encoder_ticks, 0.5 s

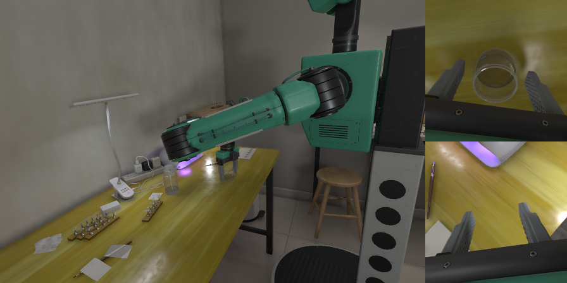R joints 48 45 -43 86 87 -64 -39, 707 -252 885, 34 62 -71, 88 -48 0, 60. L joints 71 35 -95 114 69 -83 72, 469 108 781, 0 1 -100, -16 -99 -1, 82. Torso joints 601. Base. Camera -62 921 1234, 57 -77 -29, -81 -58 -7
2593,2562,1560,3026,3042,1319,1602,60,2852,2451,972,3346,2830,1108,2862,82,601,0,0,2048

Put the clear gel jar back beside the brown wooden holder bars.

2593,2562,1560,3026,3042,1318,1602,60,2852,2451,972,3346,2832,1107,2862,45,601,0,0,2048
